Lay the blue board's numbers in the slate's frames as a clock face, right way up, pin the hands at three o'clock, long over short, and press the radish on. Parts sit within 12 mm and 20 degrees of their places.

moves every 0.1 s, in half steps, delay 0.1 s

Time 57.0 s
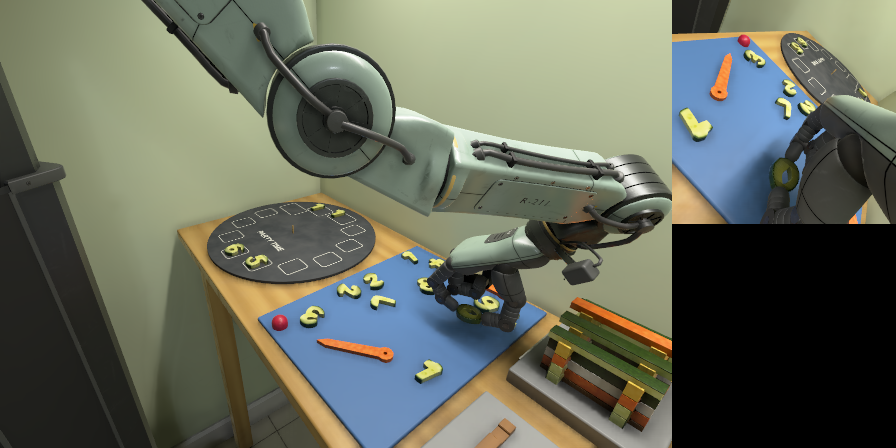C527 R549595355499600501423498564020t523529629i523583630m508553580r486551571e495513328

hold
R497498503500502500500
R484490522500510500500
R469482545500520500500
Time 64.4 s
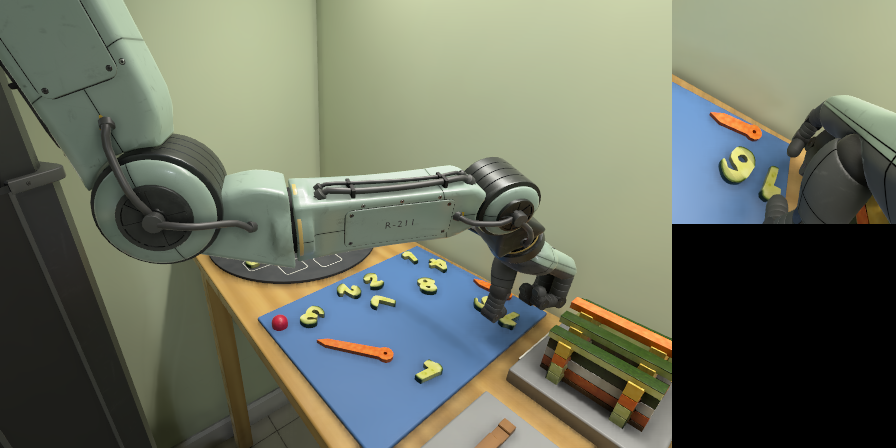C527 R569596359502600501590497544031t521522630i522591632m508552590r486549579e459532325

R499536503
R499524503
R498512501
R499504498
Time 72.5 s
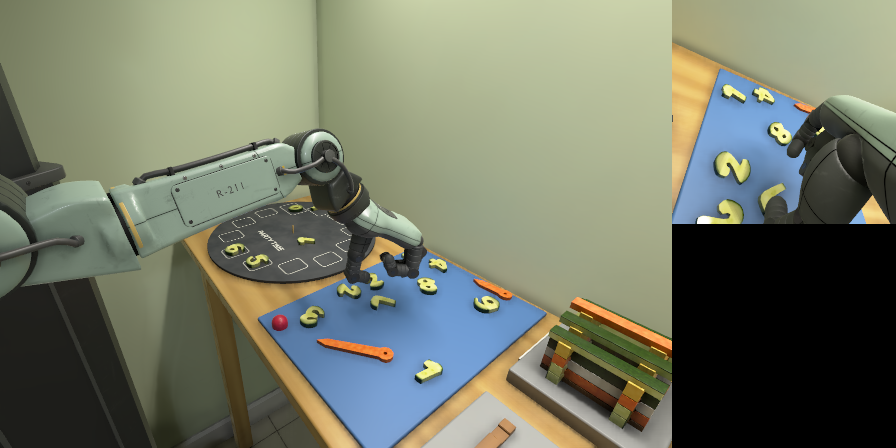C527 R520591373501600501597499525032t521521631i521592633m508552589r486549580e421535311

R536500426499482498500
R529502424499482498500
R524502422499482498500
R519506419497480499500
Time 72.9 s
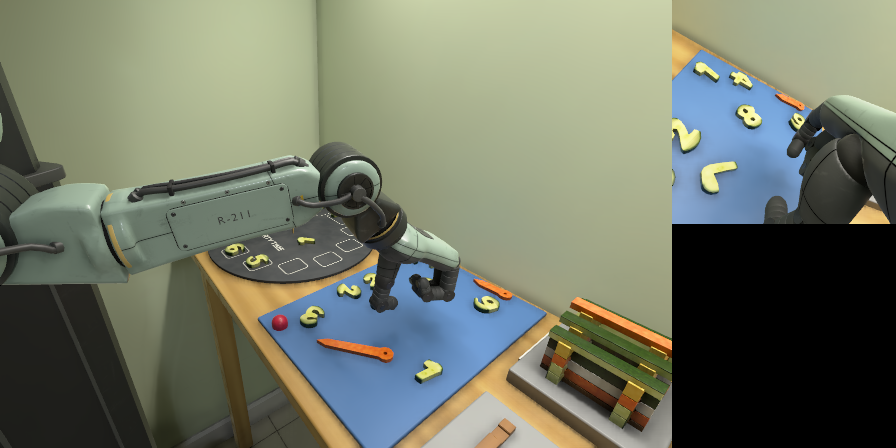C527 R527591359502600501593498536032t521521631i521592633m508552589r486549580e418535315

R511512416497478499500
R504516418498480501500
R498516437498486501500
R495516460498490501500
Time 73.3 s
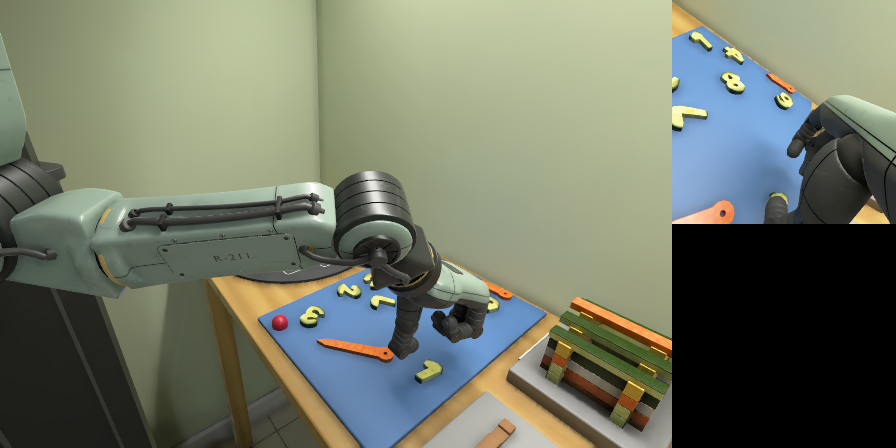C527 R531593341502600502586497550032t521521631i521592633m508552589r486549580e420535320

R495510480
hold
hold
R498520501
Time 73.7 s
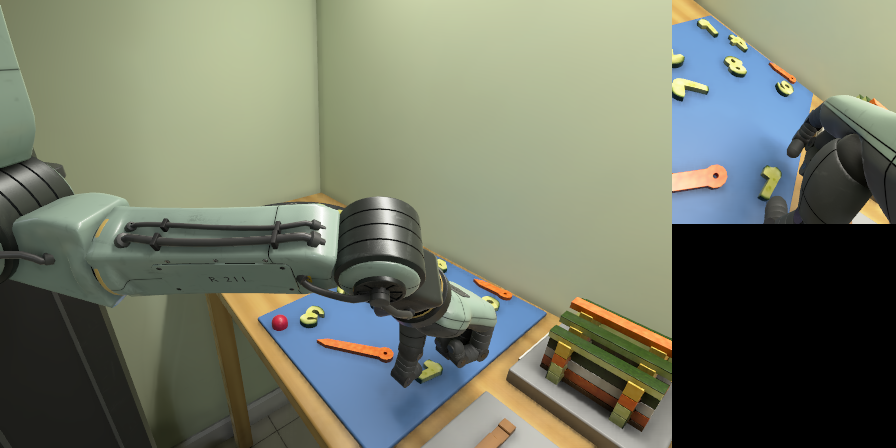C527 R530595333502600501583498556032t521521631i521592633m508552589r486549580e421535321

R498536501t501501499i500499499
R498536501
R500526500
R500514500
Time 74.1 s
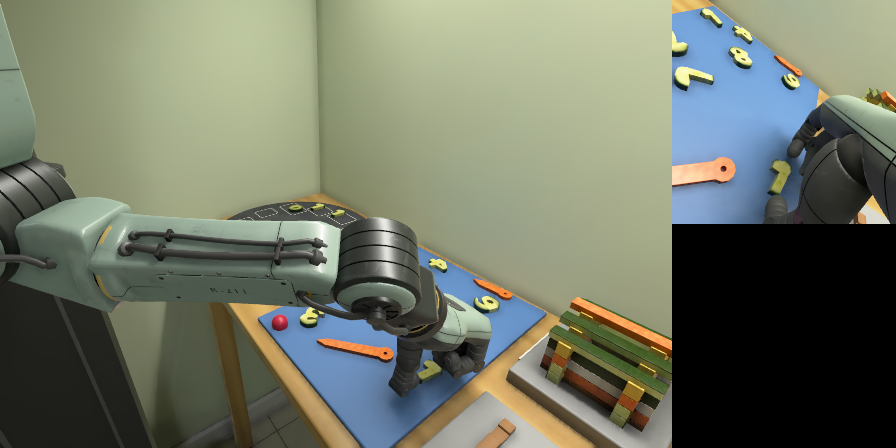C527 R530601333502600501583498555031t522522631i521591633m508552589r486549580e421535321

hold
Ri500501500
hold
Rt500501499i500499499
R500506500t500505499i500495499
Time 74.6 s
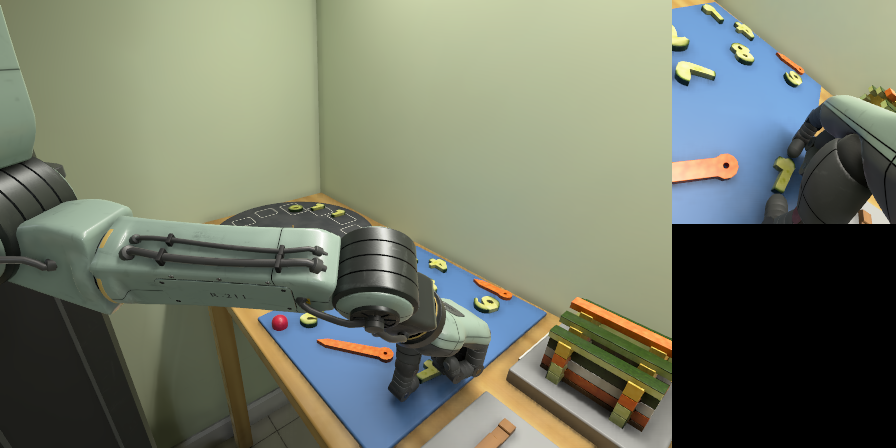C527 R530602333502600501583498555030t522522630i522591631m508552589r486549580e421535321

R500508500
hold
Ri500495500
Rt500504500
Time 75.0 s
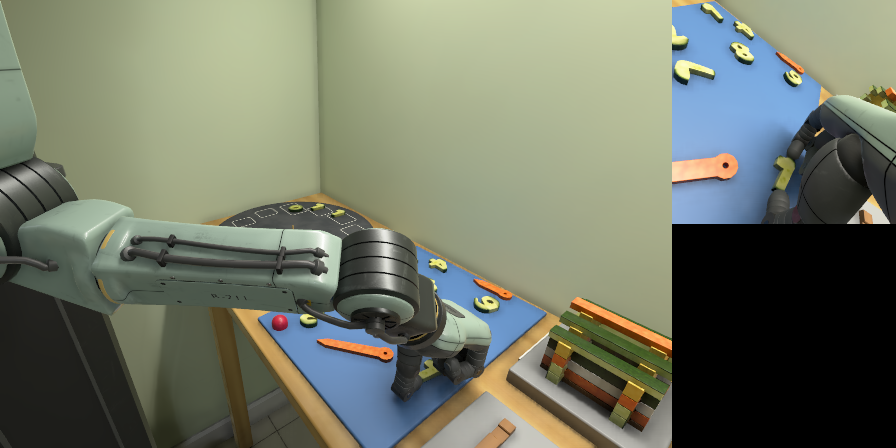C527 R530603333502600501583498555025t522526629i522587630m508552589r486549580e422535321

Rt500501500i500500501
Ri500499499m500500499r500500499
Rt500501499i500498499m500500496r500500496
R498506501t500503499i500497499
Rm500500496r500500496
Ri500497500m500500496r500500497
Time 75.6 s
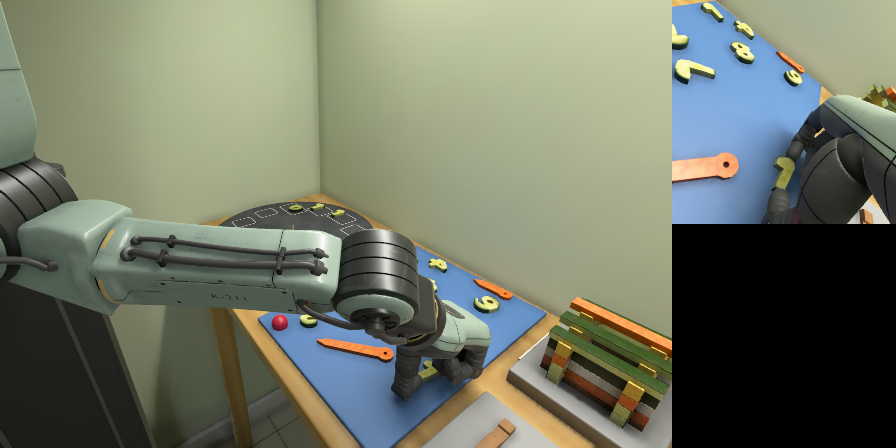C527 R530603333502600501583498555022t522527628i523585630m508552586r486549577e422535321

R498504501m500500496r500500497
R498498501
R498492501m500500498r500501498
R498484501t500501500
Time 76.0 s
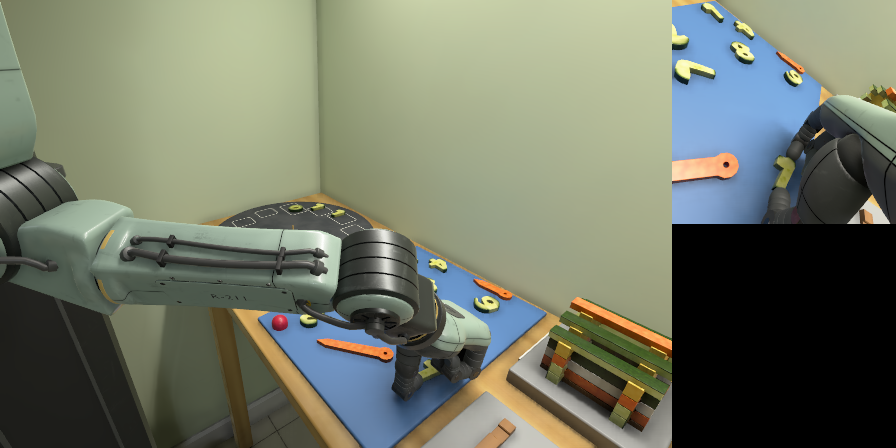C527 R530603333502600501583498555021t522528628i523585630m508553582r486549573e421535321

R500476500
R500468500m500500501
R500464500r500500501
R500476500
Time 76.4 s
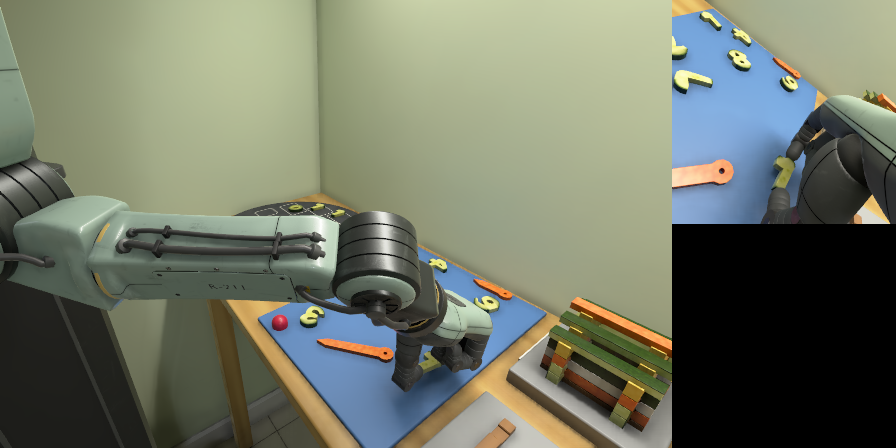C527 R529598333502600501583498555021t522528629i522585630m508553581r486550572e421535321

hold
hold
hold
R491490522500494500500
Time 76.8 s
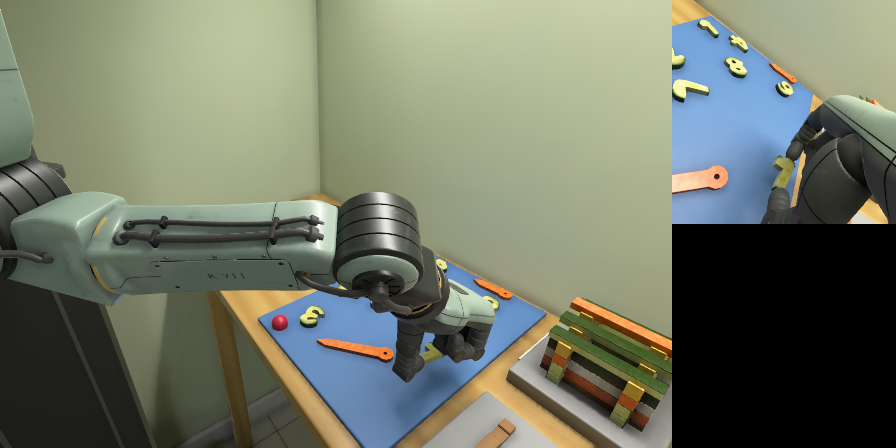C527 R529595333502600501583498555022t522528629i522585630m508553582r486550573e421535321

R479482550503488501500
R464482580503484501500
R455488604503480501500
R452494612503482503500
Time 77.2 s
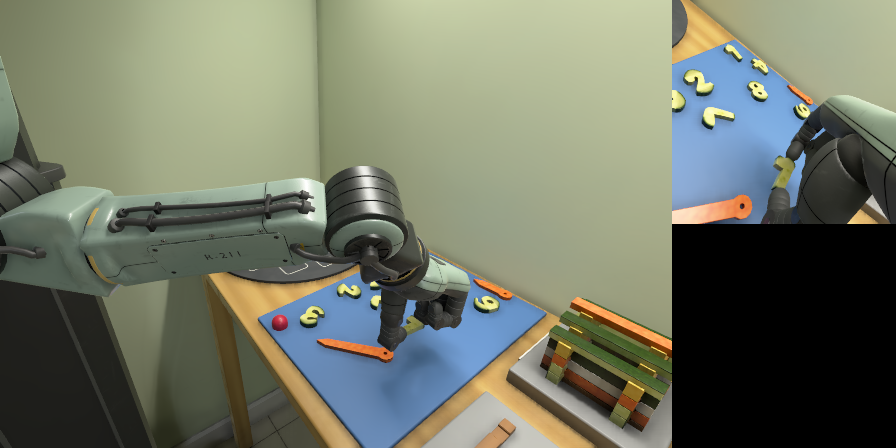C527 R524592347501600502578498563022t522528629i522585630m508553582r486550573e418535319

R454498611506486504500
R456500606505488502500
R457500602505490502500
R457500602505494502500
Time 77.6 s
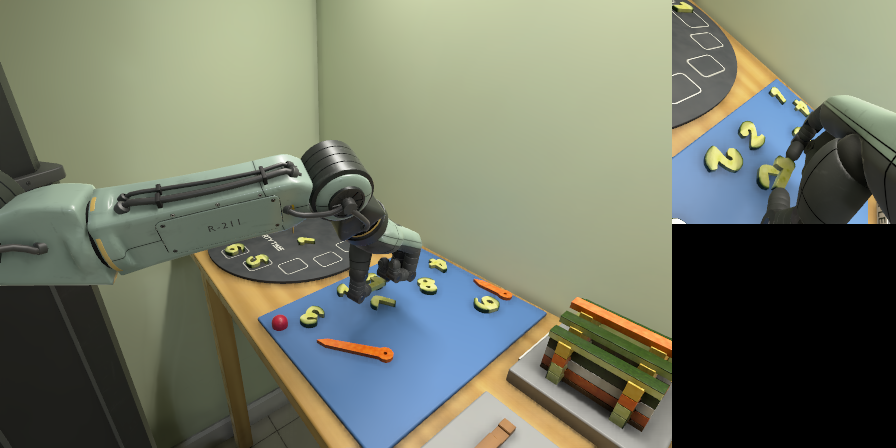C527 R514591371499600503570499571022t522528629i522585630m508553582r486550573e416534314

R457500602505496502500m500500499r500500499
R457500602505498502500
R455500604506500504500
R456500606
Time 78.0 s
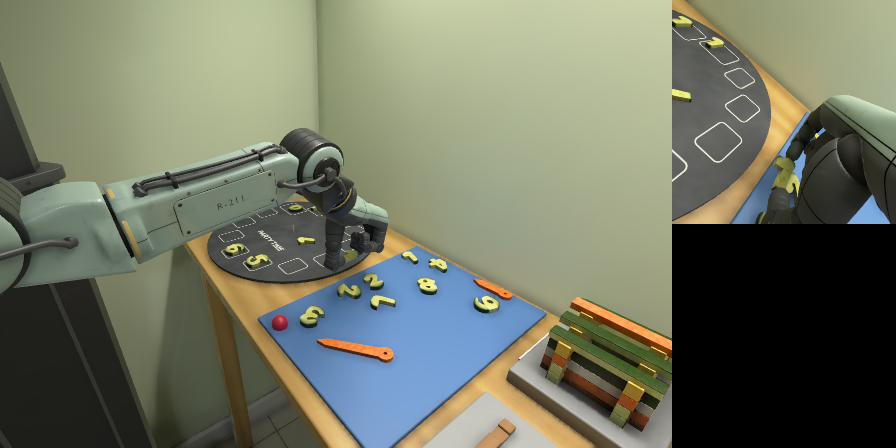C527 R504591393497600505569499573022t522528629i522585630m508553581r486550572e421535311

R455500610505502502500
R451500616506504504500
R449500617504506505500
R451500616503506503500
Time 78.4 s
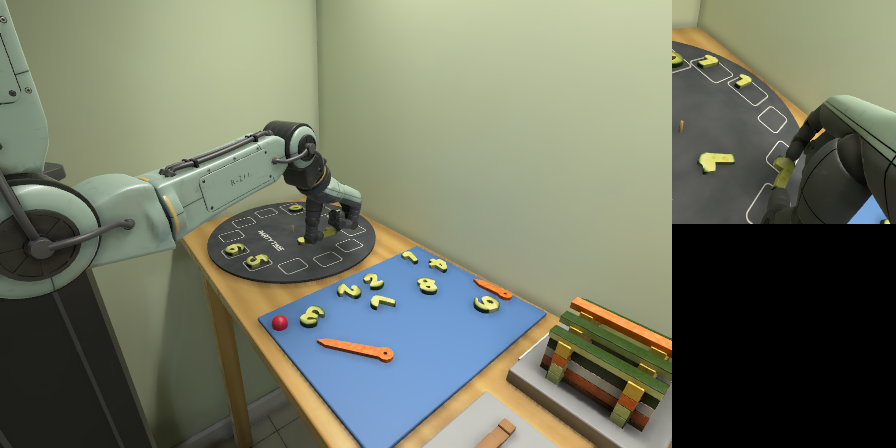C527 R495591415495600508570498571021t522528629i522585630m508553581r486550572e430536316

R451500616505506502500
R451500616506504504500
R451500616506504504500
R450502614505504502500
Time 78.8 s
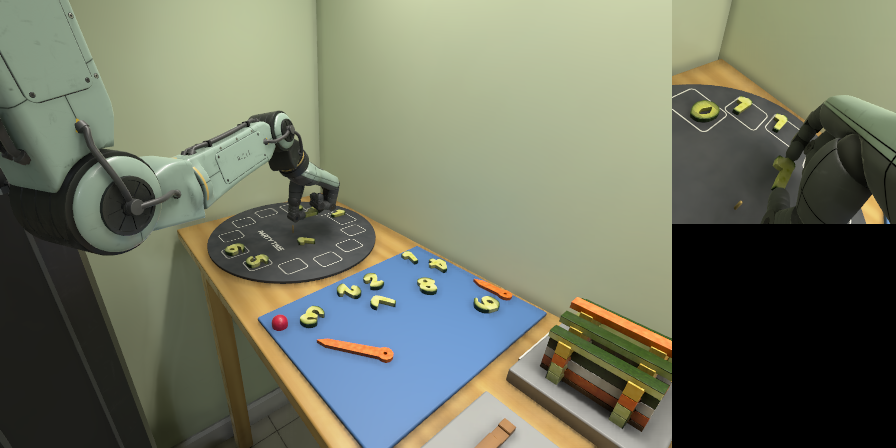C527 R482591443493599510573498568021t522528629i522585630m508553581r486550572e437535331

R450504614503504503500
R454510611503502503500
R459520601505500502500
R465530584
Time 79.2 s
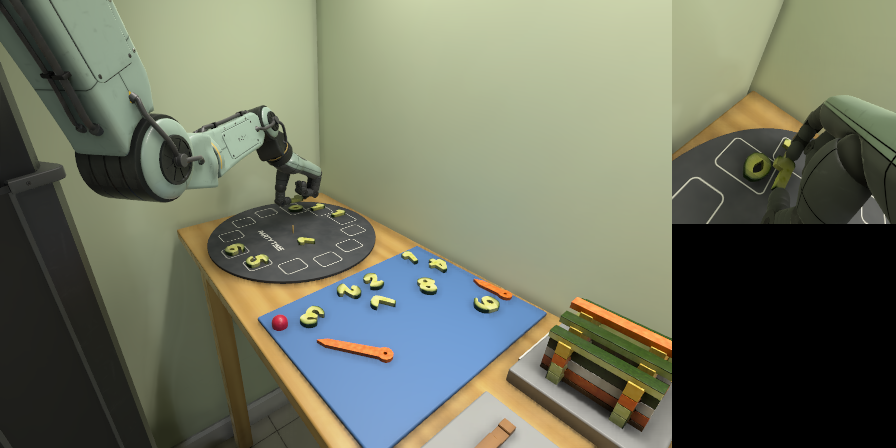C527 R473593466491599512575499566021t522528629i522585630m508553581r486550572e439530351

R477530557503500501500
R487526530
R497524510
R501520502
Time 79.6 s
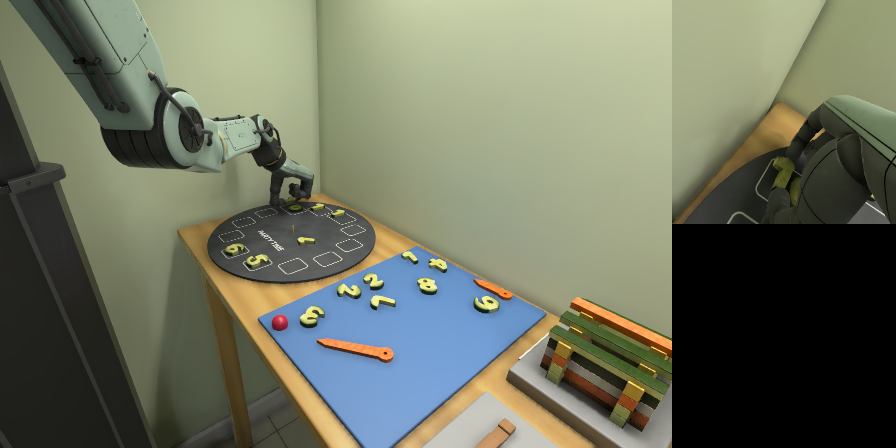C527 R467600480490599513575498566021t522528629i522585630m508553581r486550572e440525365

R502516499
R502508499
Rm500500501r500500501
hold
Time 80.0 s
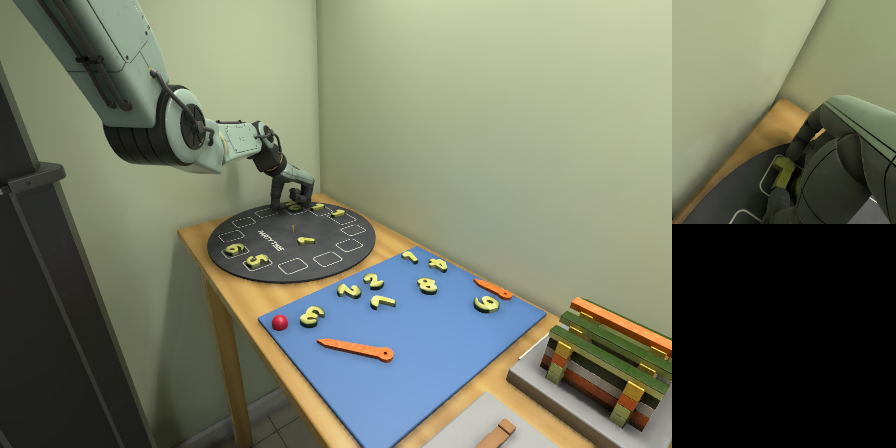C527 R467603480490599514575498566021t522528629i522585630m508553581r486550572e440524366

hold
R500502500t500501500i500498500
R500504500t500501500i500499500
R500502500t500499500i500501500
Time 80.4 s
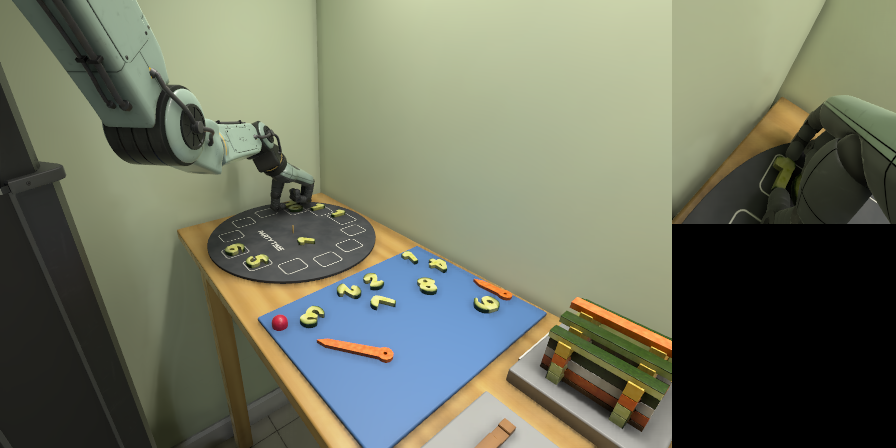C527 R467603480490599514575498566022t522528629i522585630m508553582r486550573e440524366

hold
R500498500t500498500i500501500
R500494500i500501500
R500488500t500496500i500503500
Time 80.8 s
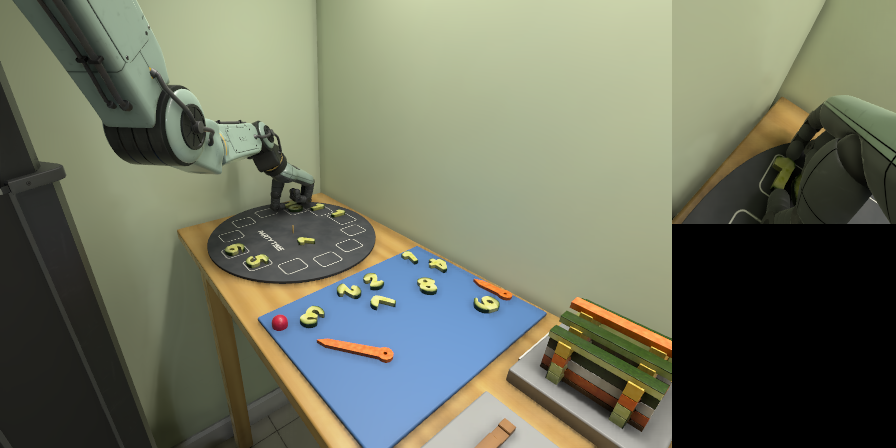C527 R467602480490599514575498566024t522526628i522586630m508553582r486550573e440524366

R499482498t499495503i499505502m500500502r500499502
R499476498m500500505r500499504
R501474497500496500500m500500506r500499505
R504472486500482500500m500500505r500500504
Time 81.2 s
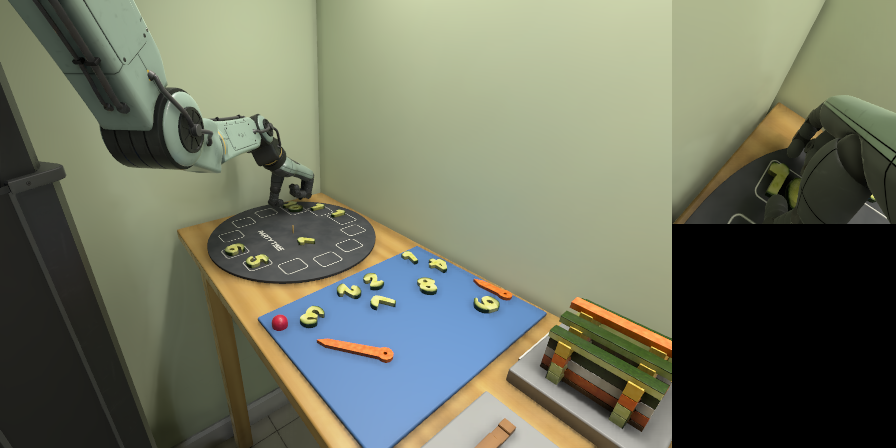C527 R467598479490599514575498567031t521521631i521591632m508552585r486549576e440525365

R507474472499466498500r500500503
R511480464499458496500
R513486464497456497500m500500501
R511490464497456499500
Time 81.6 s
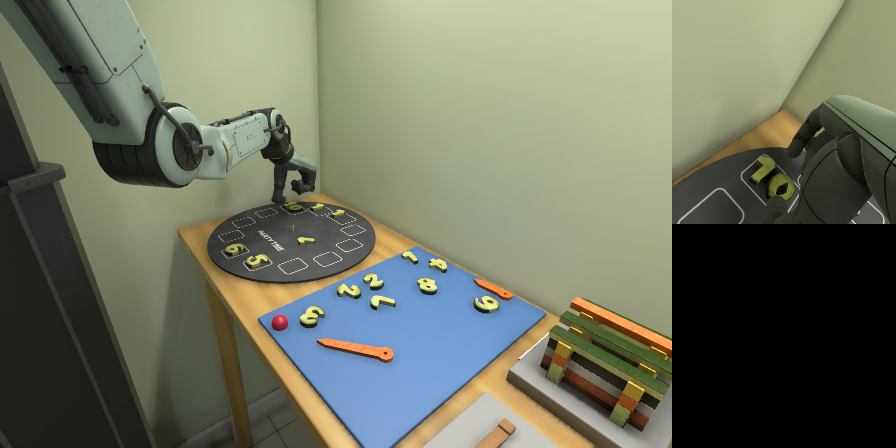C527 R469593473489599510555497583031t521521631i521591632m508552589r486548579e441528357

R509494465497454499500
R511496464499454496500
R512496462499454496500
R510498461499452498500
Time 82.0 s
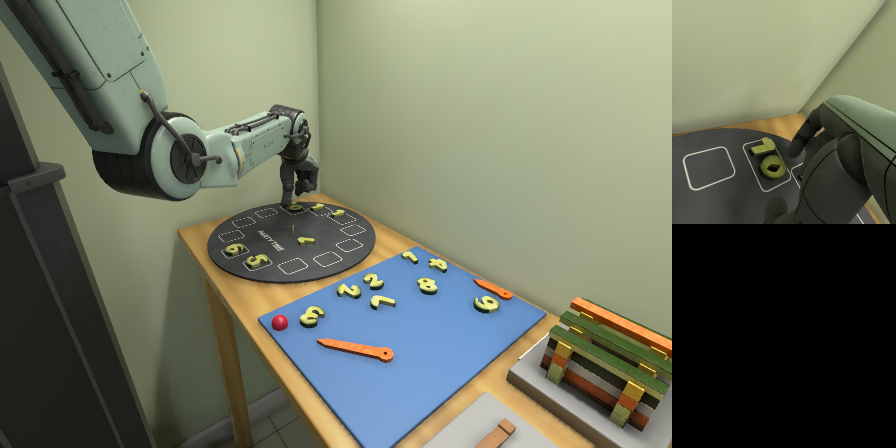C527 R471592466489599506528498596031t521521631i521591632m508552589r486548579e444530352

R512498460499450498500
R513500458499446496500
R512500456499444496500
R513502451499440496500
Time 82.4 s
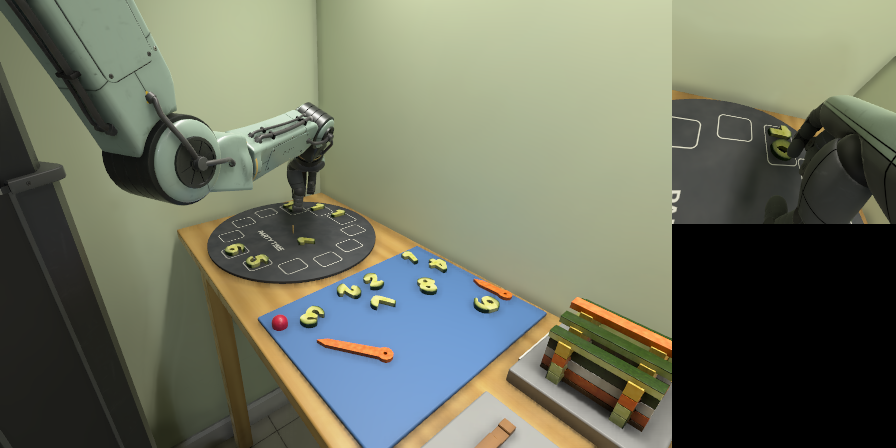C527 R473591455491600501484497599031t521521631i521591632m508552589r486548579e448530350

R515502446501436496500
R517502444501432496500
R517504439501428496500
R516506437501424496500
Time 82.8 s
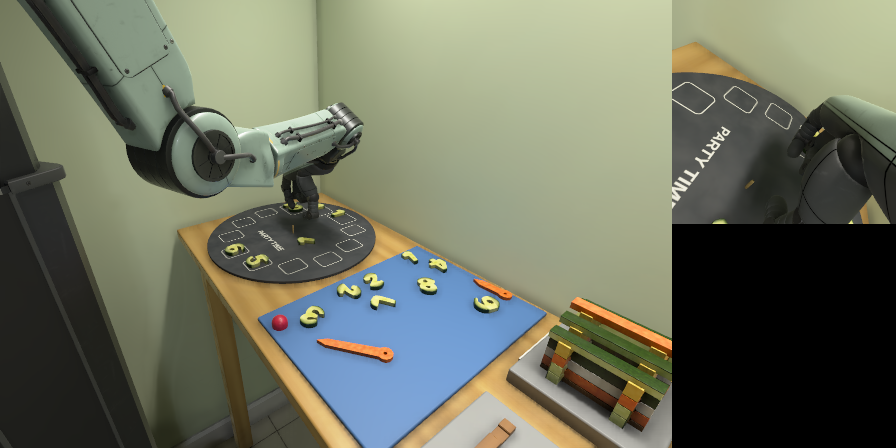C527 R476591445494600499444497583031t521521631i521591632m508552589r486548579e454528352

R516510437501426497500
R516516442501430497500
R512516454501448497500
R507512470500466500500
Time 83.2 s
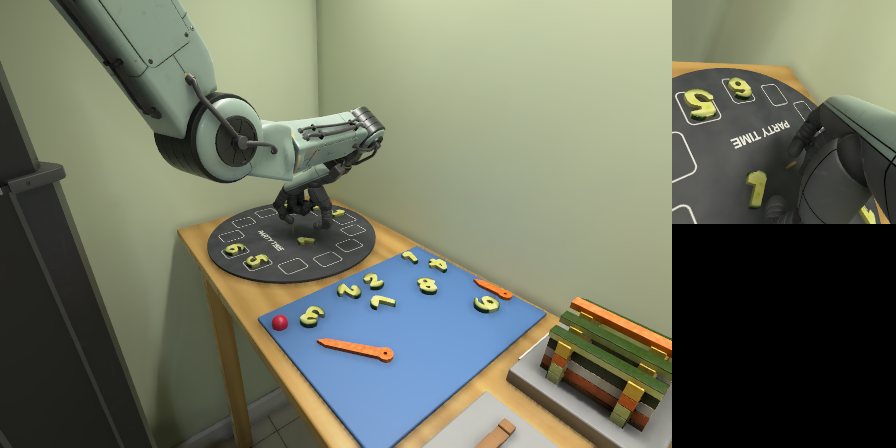C527 R480594432498600501409497541031t521521631i521591632m508552589r486548579e460525356

R503508484497482499500
hold
hold
R500518500498500501500t500500499
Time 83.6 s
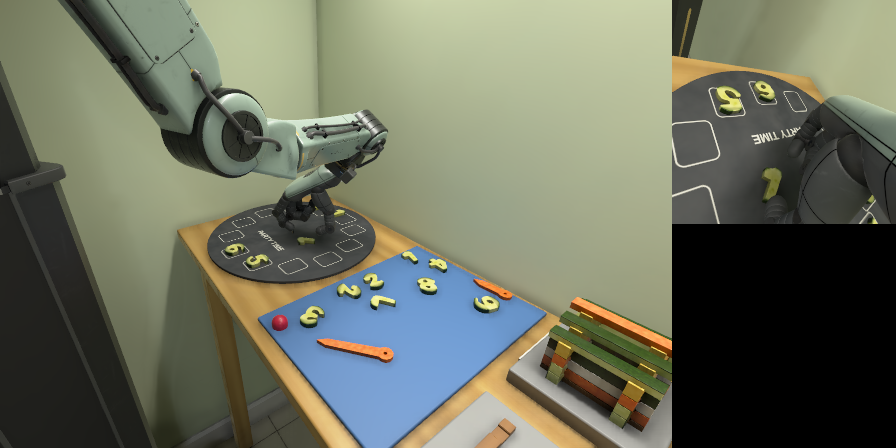C527 R481595428498600501403498526031t521521631i521591632m508552589r486548579e461524357

R501536497
R501536497
R500526500
R500514500
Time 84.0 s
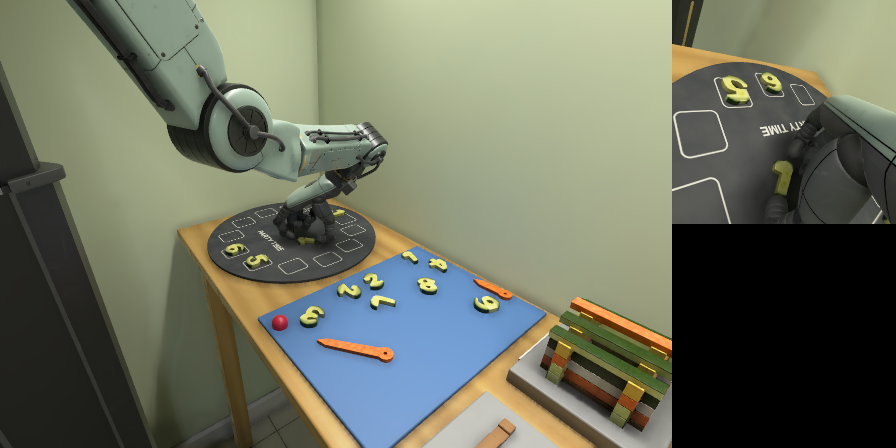C527 R481602428497600500403497525031t521521630i521591632m508552589r486548579e463523359

hold
hold
R499508498t501504499i501496499
R499510498t501505499i501495499
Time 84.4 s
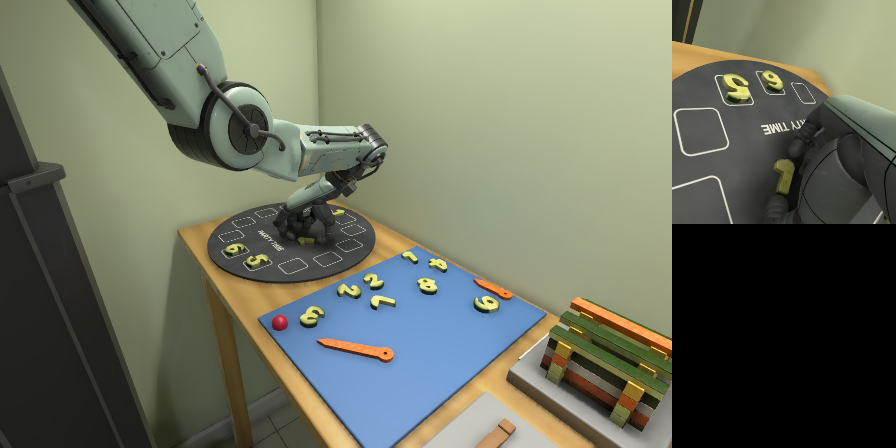C527 R481602428498600500403498525031t521522630i521591632m508552589r486548579e463522359

R499510498i501495499
Ri501496500
R499508498i500495500
Rt500504500i500495500
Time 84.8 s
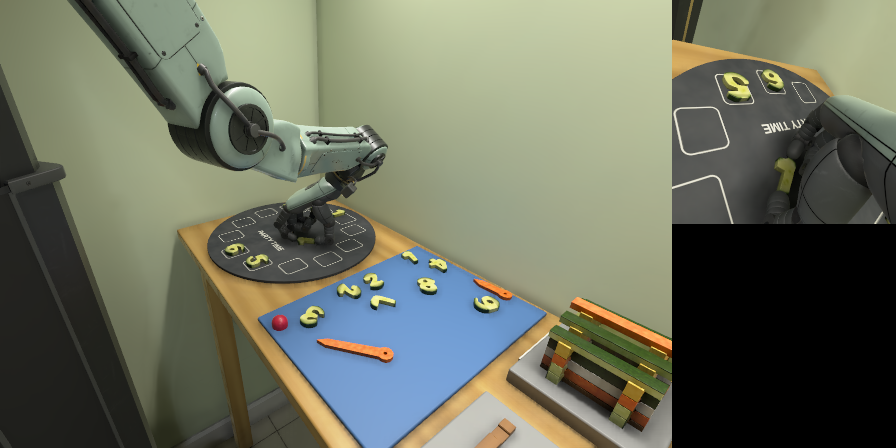C527 R481603428498600500403498525026t522525629i522587630m508552589r486548579e463522359

Rt500505500i500495500
Rt500501500i500499500
Rt500502500i500498500m500500497r500500497
Rm500500496r500500496
Rt500503500i500497500m500500496
R499506498m500500496r500500497
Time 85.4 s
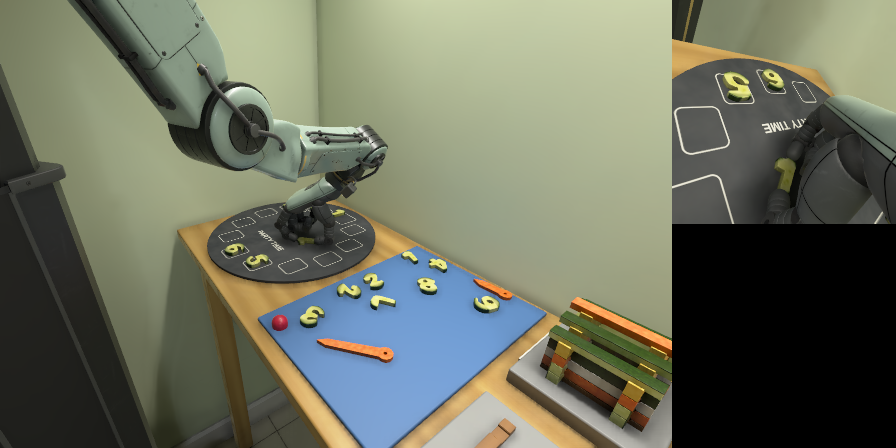C527 R481603428498600500403498525023t522527628i522585630m508552587r486549577e463522359

R499500498m500500496r500500497
R499494498
R499486498t501503499m500500497r500501498
R500476500r500501498
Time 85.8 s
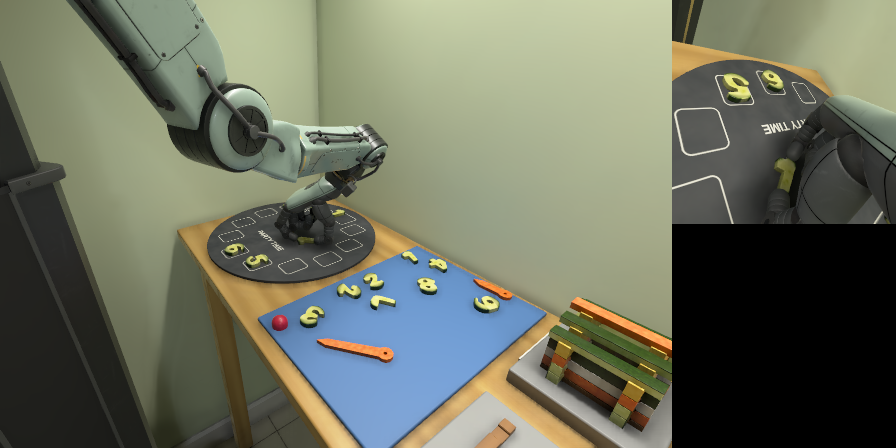C527 R481602428498600500403498525022t522527629i522584631m508552582r486549573e463523359

R500468500r500501498
R498466501i501496499
R500480500
R500494500
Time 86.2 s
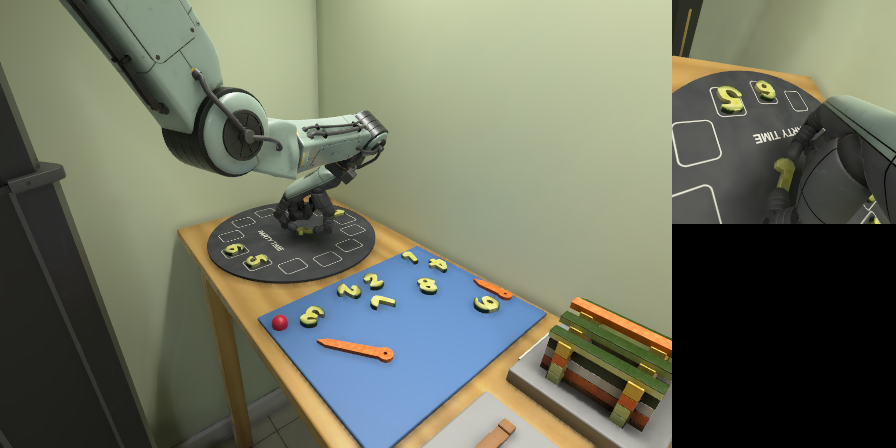C527 R481596428498600500403498526022t523528628i522584631m508553580r486550571e462524358

hold
hold
R502492512500518500500
R507486525500542500500
R509486539500564500500
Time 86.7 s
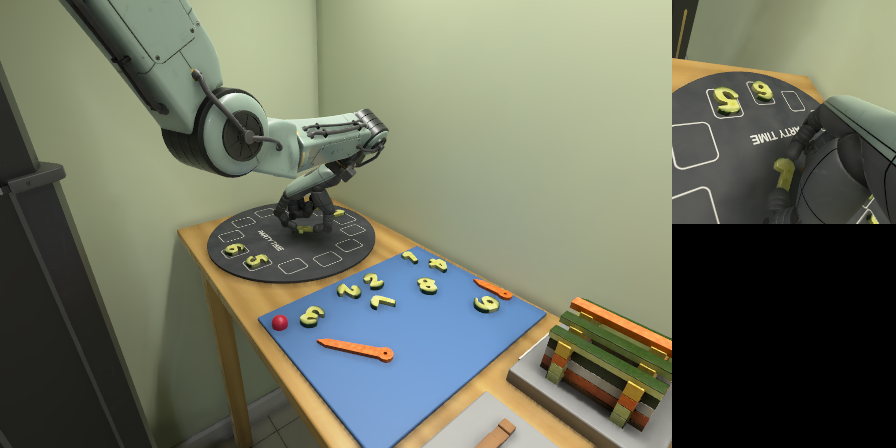C527 R481595429498600500405498531022t523528628i523584631m508553580r486550571e461524357

R510488547500580500500
R511490549502584499500
R510494547501580497500
R509498545501574497500
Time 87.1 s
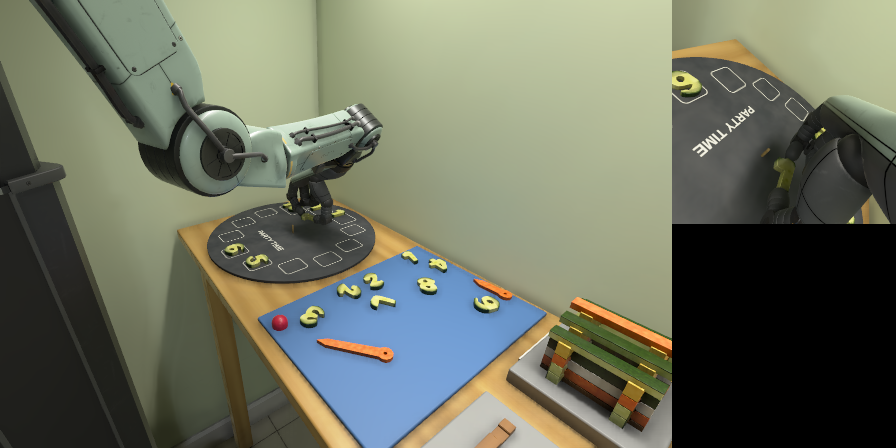C527 R483592438498600500436498576022t523528628i523584631m508553580r486550571e456528350

R508500542502568499500
R509500537504564499500
R508500535503560497500
R507500533501554497500
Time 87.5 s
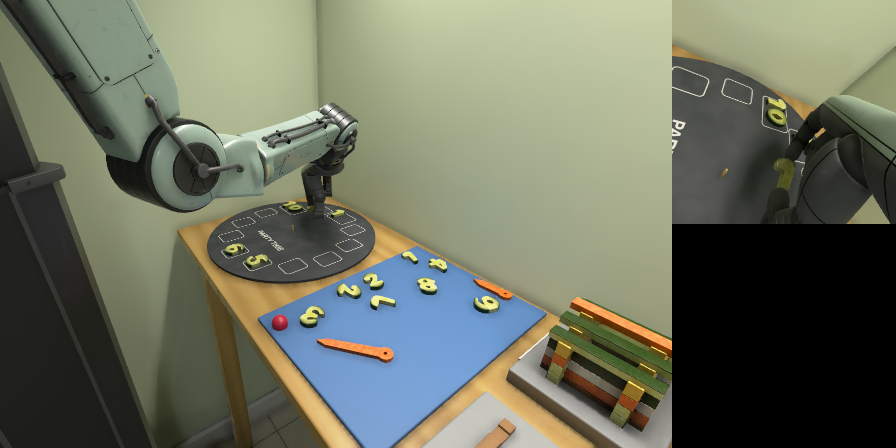C527 R485592447498600501477499597022t523528628i523584631m508553580r486550571e450531346

R507502532501552497500
R507502532501552497500
R507504532501550497500
R507506532501550497500
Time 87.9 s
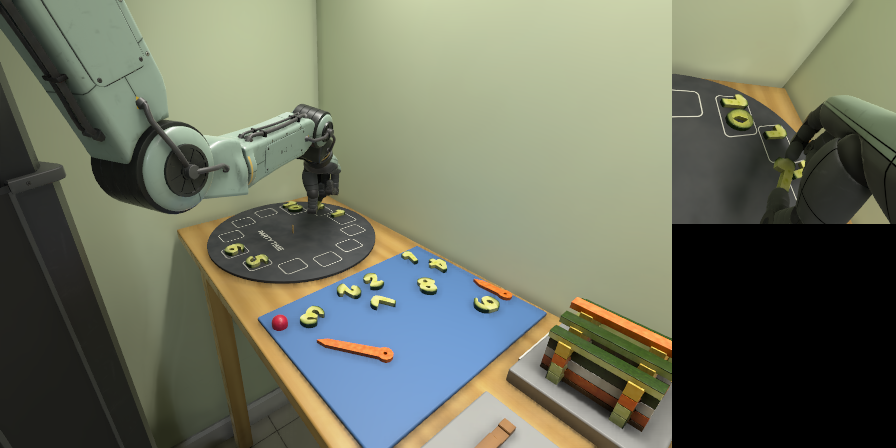C527 R487592454500600501519499598022t523528628i523584631m508553580r486550571e446531347

R506508530499548498500
R506510530499548498500
R506514530501548497500
R506520530499548498500
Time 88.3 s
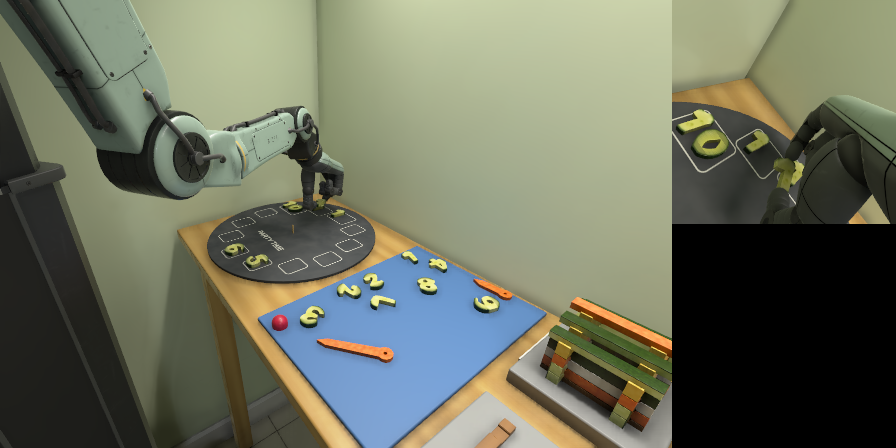C527 R489593462501600501558499582022t523528628i523584631m508553580r486550571e445529353

R505522528499548498500
R504520524502540499500
R504522518500528500500
R501522508499516498500t499502500
